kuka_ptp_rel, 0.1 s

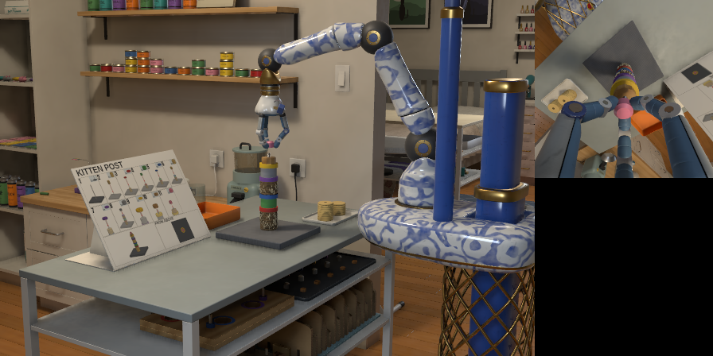R joints -18 20 -3 89 1 71 -9, 507 128 295, 0 0 -100, 91 42 0, 17, tips 0 -17 145, 14 9 145, -14 9 146. Torso joints 510. Base. Camera -749 1999 620, 55 -81 -19, -83 -56 0

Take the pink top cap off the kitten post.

PTP_REL {A1 -2.09, A2 -2.08, A3 -0.12, A4 3.87, A5 -0.08, A6 -1.84, A7 6.97}
GRIP(25.4)
